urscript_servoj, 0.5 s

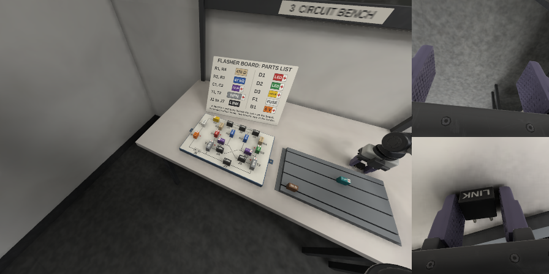R joints 63 110 -94 83 103 -63 -143, 190 -770 -5, 0 0 -100, -92 -39 0, 42. L joints 116 62 -100 85 101 -104 64, 526 452 264, 0 0 -100, 64 -77 0, 94. Torso joints 231. Base. Head -25 52. Camera 228 -32 553, 56 -26 -79, -42 -91 0
servoj([1.1033, 1.9158, -1.6340, 1.4540, 1.8037, -1.0978, -2.4978]) # right
rq_move(141) # right
servoj([2.0277, 1.0814, -1.7505, 1.4913, 1.7637, -1.8089, 1.1088]) # left
rq_move(0) # left
set_torso([0.231])
set_base([0.000, 0.000, 0.0000])
set_head([-0.4354, 0.9055])

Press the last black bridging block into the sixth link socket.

servoj([1.1366, 1.9691, -1.5179, 1.4880, 1.7719, -1.2429, -2.4862]) # right
rq_move(106) # right
servoj([2.0280, 1.0811, -1.7504, 1.4900, 1.7634, -1.8094, 1.1078]) # left
set_base([0.000, 0.000, -0.0003])
